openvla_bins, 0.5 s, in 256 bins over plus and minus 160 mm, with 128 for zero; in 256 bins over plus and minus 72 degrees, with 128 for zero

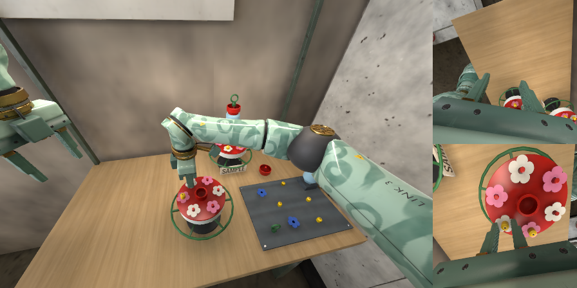R -87 121 483, 0 79 61, 18 60 -78, 24. L -340 42 310, 0 78 62, 31 -59 74, 60. Base. Head 0 38. Camera 541, 0 -79 -61

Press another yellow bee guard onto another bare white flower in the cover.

173 104 109 128 127 127 54 128 128 128 128 128 128 138 128 128 128 128 128
